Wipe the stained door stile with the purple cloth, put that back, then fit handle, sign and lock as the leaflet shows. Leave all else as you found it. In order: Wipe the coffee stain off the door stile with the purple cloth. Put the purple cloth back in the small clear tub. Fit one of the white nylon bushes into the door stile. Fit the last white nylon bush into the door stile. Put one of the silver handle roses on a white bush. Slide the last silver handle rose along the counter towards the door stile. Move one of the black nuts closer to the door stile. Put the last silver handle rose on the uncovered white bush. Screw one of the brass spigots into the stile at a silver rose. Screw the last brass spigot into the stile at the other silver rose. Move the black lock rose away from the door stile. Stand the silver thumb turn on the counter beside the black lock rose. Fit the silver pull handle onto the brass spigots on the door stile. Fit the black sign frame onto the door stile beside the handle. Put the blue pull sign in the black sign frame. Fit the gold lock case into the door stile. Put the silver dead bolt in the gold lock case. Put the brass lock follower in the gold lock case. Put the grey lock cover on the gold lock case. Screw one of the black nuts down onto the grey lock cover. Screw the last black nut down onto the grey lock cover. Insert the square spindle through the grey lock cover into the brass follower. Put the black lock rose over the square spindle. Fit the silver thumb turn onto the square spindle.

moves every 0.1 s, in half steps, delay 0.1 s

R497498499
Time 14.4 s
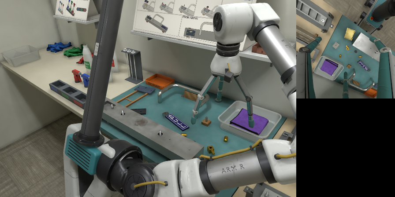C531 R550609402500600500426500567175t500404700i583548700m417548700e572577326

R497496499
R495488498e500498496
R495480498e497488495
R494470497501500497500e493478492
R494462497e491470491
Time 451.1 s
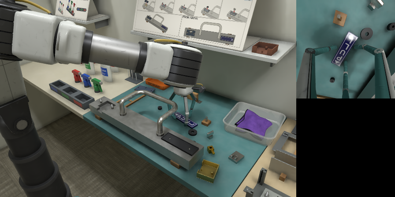C531 R529662468500600500419500442067t500460700i534520699m466520699e513556383

hold
Rt500506499i495497500m505497500
Rt500512499i490494500m509494500
Rt500512500i490494500m510494500
Rt500511500i490494500m510494500
Rt500502499i497498499m503498499
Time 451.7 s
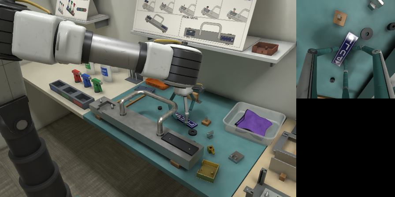C531 R529662468500600500419500442048t500470700i526516700m474516700e513556383

Rt500505498i494495498m506496498
hold
Rt500509499i491494498m508494498
Rt500509499i491494498m508494498
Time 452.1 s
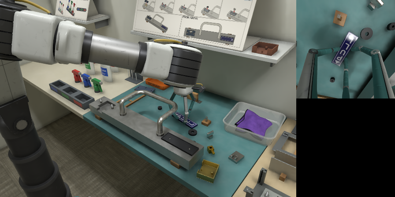C531 R529661468500600500419500442037t500474698i521514699m480514698e513556383

Rt500508499i491493498m508493498
Rt500509498i492492497m508492497
Rt500510498i492491497m508491497
Rt500512497i492491496m508491497
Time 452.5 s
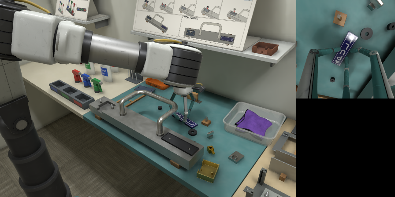C531 R529661468500600500419500442031t500474699i515514698m485514698e513556383

Ri491490496m508490496
hold
hold
R497490499
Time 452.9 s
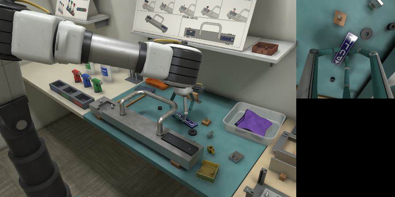C531 R529661468500600500419500442028t500474699i511513697m488513696e513556383

R497468499
R498434501
R498394501
R499368498
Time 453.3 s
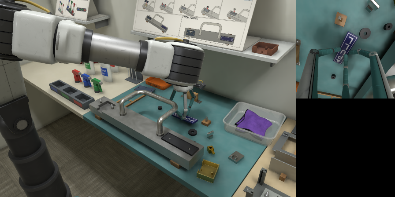C531 R529656468500600500419500442021t500475699i510514696m492504694e514555382

R497352499t500511497i497489498m500500501e517436481
R496356493498510501500t500493503i512505505m488507506e514436476
R493368483498528501500e512440473
R493404479498532501500e507462471
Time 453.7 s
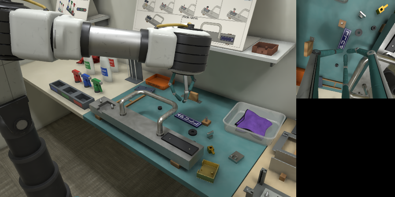C531 R529633468500600500417500444021t500481698i514508698m486508698e517545378

Ri503502501
hold
R497492499500504500500
hold
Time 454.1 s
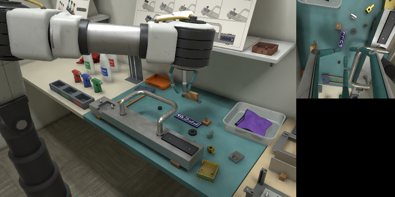C531 R529624465500600500411500455031t500477699i519511700m481511700e518540375

R497496499
hold
Rt500498500i502501500m498502500
R498502501500496500500t500492500i507504500m493504500
R501512502500490500500t500487500i512507500m489507500
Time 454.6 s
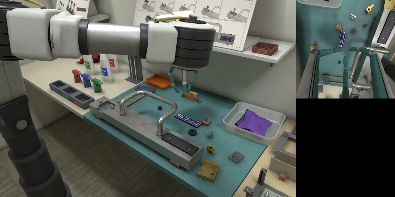C531 R529624465500600500411500455034t500476699i520512700m480512700e517540374

R507544505500480500500t500486500i513508500m487507500
R514582508500472500500
R516614509500468500500i504502500
R518626508499466498500m499501500
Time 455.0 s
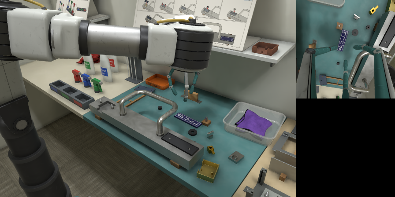C531 R530632466499600500416499445066t500461699i534520700m466519700e517545377

R513616507501472497500
R509596504501480497500
R503566501e492524515
R500542500
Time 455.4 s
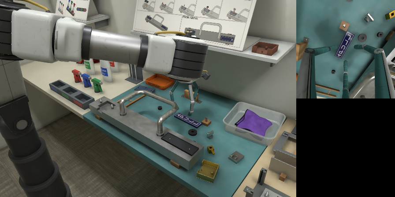C531 R533649467500600500425499434066t500460699i534520700m466520700e515551381

R498520501502498499500
hold
hold
hold
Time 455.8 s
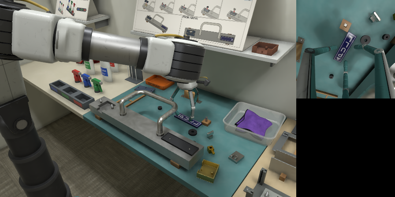C531 R533655467500600500426500432066t500460699i534520700m466520700e514552382

hold
R497512499
R496526497500498500500
R496536497
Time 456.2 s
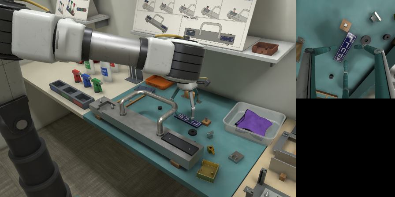C531 R533657467500600500427500432066t500460699i534520700m466520700e514553382

R497534499
R496524500
R496512500
hold
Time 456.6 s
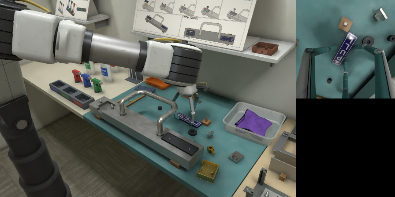C531 R533662467500600500427500432066t500460699i534520700m466520700e513556383

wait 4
R499496498
hold
hold
hold
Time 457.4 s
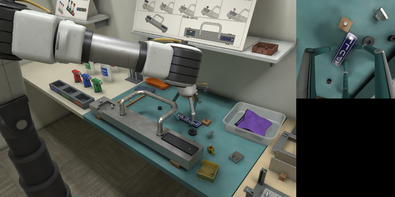C531 R533662467500600500427500432066t500460699i534520700m466520700e513556383

Rt500502500i497499500m502498500
Rt500508500i492496500m507496500
Rt500512500i489494500m511494500
Rt500512500i489494500m511494500
Rt500501500i498498499m502499499
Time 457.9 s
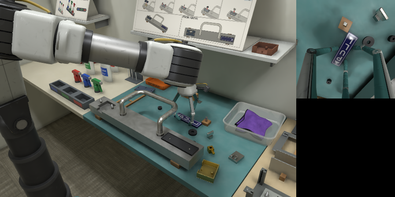C531 R533662467500600500427500432049t500468700i526516700m474516700e513556383

Rt500505498i493495497m506495497
Rt500511496i487491495m513491495
Rt500513496i485490495m514490495
Rt500509499i493494499m506494499
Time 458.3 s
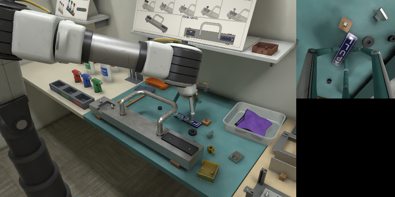C531 R533662467500600500427500432036t500472698i518513697m482513697e513556383

Ri498495500
Rt500507499i498495499m502495499
Rt500508498i497494498m504494498
Rt500509498i496493498m505493498
Rt500510498i494492498m506492498
Rt500511497i493491497m507492497
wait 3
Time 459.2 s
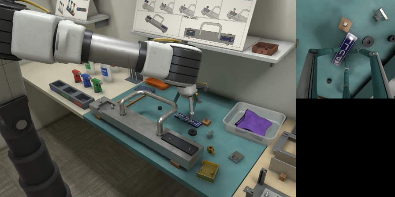C531 R533662467500600500427500432028t500473698i511513697m488513696e513556383

R497498499
R497480499
R498456501
R498416501
R496384502
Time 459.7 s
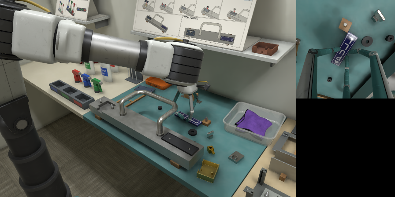C531 R533656467500600500427500432028t500473698i511513696m488512696e514553382

R497362499
R496356497498502501500e515438478
R494360489497516499500e513440474
R491374480498532501500e511446469
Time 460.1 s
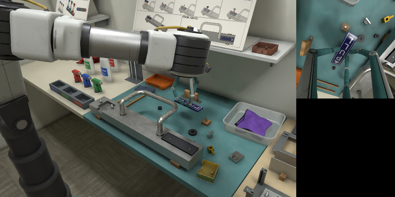C531 R533634467500600500425500433028t500473698i511513696m488512696e517544378

R487412468500554500500
R487452459500568500500
R486482453498578501500
R487494450498580501500
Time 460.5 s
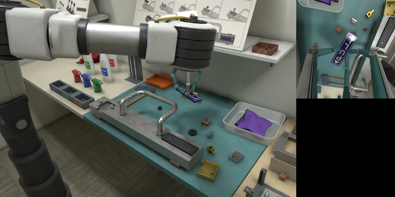C531 R532623461501600500407501462028t500473698i511513696m488512696e517540370

R485496451498582501500
R484498450500582500500
R482496451500582500500
R484496454500578500500e495494453
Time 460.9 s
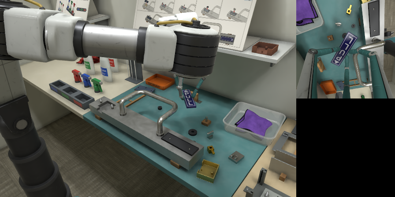C531 R530623454500600500400500502028t500473698i511513696m488512696e517540364

R488498466498556501500
R492498481
hold
R497496499500504500500
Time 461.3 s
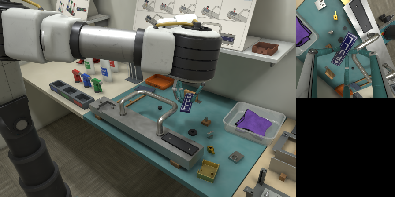C531 R528623448500600500405500532028t500473698i511513696m488512696e516539358

hold
hold
hold
R492498486500526500500
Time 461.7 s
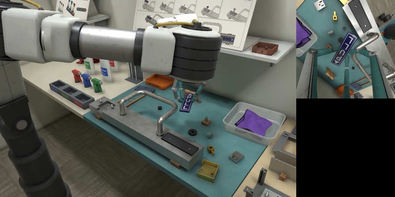C531 R529623448500600500405500533028t500473698i511513696m488512696e516539358

R488498470500552500500
R485498456499572498500
R484496450499580498500
R484498450500582500500
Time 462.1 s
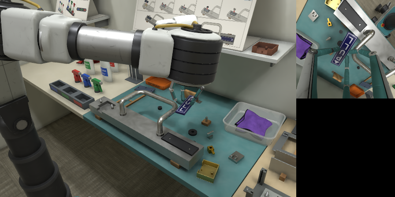C531 R527623444500600500418500557028t500473698i511513696m488512696e516539354

R485496451500582500500
R485498451500582500500
R485496451500582500500
R485496451500582500500e485486451
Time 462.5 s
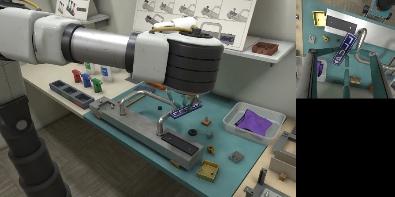C531 R525623434500600500458500591028t500473698i511513696m488512696e513538344

R484498450500582500500e483482448
R484498450500582500500
R482498451500582500500
R482498451498582501500
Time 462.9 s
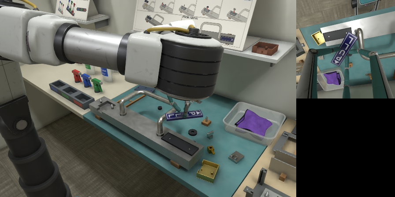C531 R523623427500600500498500600028t500473698i511513696m488512696e511536339

R485496451500582500500
R485496451500582500500
R485502451500580500500
R486530458500570500500
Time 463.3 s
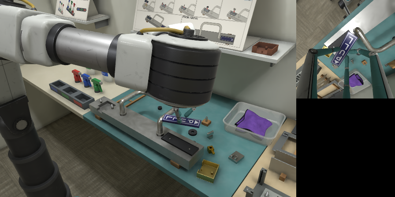C531 R521623419500600500543500590028t500473698i511513696m488512696e508534331

R489560467500556500500
R491582480500536500500
R494584489
R495566496
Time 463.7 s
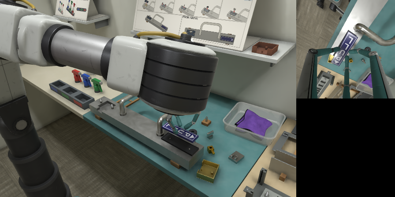C531 R520635414500600500569500573028t500473698i511513696m488512696e506536327

R496544500
hold
R497508499
hold
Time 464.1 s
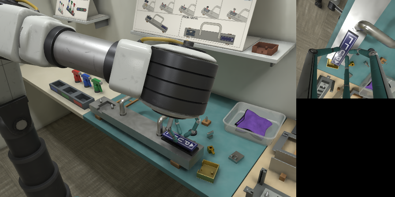C531 R520641414500600500569500572028t500473698i511513696m488512696e506537328

hold
hold
R496496502
R496498505
hold
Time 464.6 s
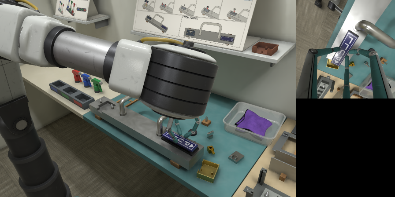C531 R519641414500600500569500572028t500473698i511513696m488512696e506538329

R497502504
R498510501
R498516501
R496514500
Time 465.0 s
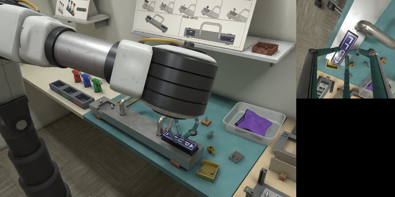C531 R520643414500600500569500572028t500473698i511513696m488512696e506538329

hold
hold
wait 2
Rt500511498i497492498
Rt500503500i505497501m495497501
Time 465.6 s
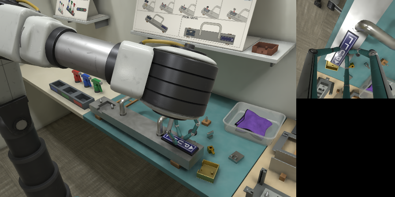C531 R519644414500600500569500572028t500473698i511513696m488512696e506539329

Rt500488501i521506503m479506503
Rt500478501i532513503m469513503
Rt500477501i527513501m474514502
Rt500488500
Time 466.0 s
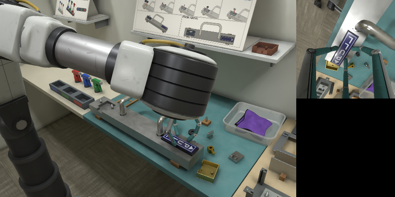C531 R519644414500600500569500572073t500455699i536521700m464521699e506539329

R498498501i504502500
Rm499500500
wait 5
R497494499
R497490499
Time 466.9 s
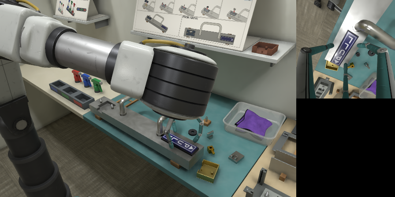C531 R519644414500600500569500572089t500448699i544525699m456526699e506539330

R502472495499502498500
R510458485499506498500
R535452460498514496500
R559458433496522493500
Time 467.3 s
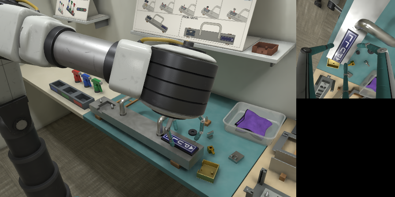C531 R521640413501600500570500571089t500448699i544525699m456526699e506538328

R581474410495528491500
R590492401494532489500
R588522402494532489500
R580550413497528490500
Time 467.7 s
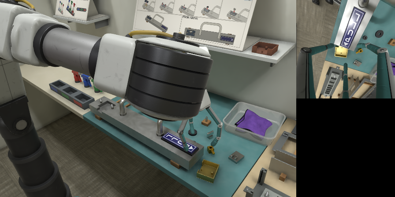C531 R536637397506600496582497557090t500448699i544525699m456526699e501531320

R559570433498522492500
R540576456499514494500
R519562476
R506542490
